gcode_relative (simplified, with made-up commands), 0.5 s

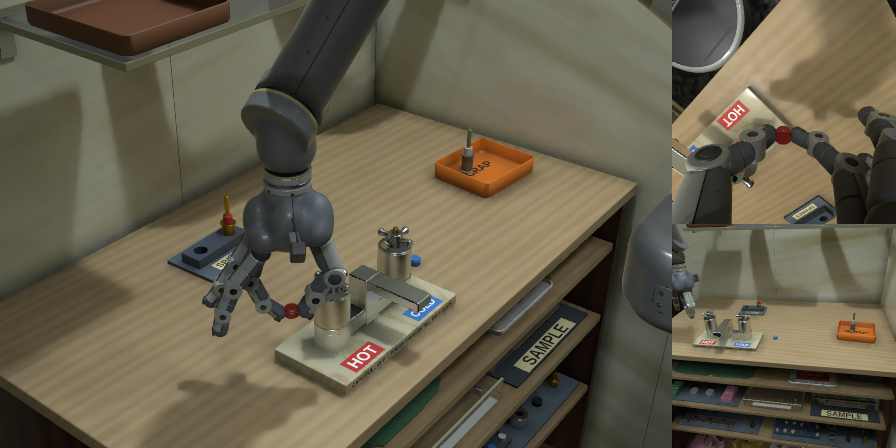R 585 146 133, 0 0 -100, 72 70 0, 14, tips 0 -20 175, 30 93 176, 0 16 178, -30 104 173. Camera -88 923 860, 53 -68 -51, -79 -61 0

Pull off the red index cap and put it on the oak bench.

G91 G1 X0.9 Y45.9 Z-79.6 A0.0 B0.0 C0.0 S0.3
M100 (thumb) 0.0 -1.5 1.4
M100 (middle) 0.0 3.0 2.0
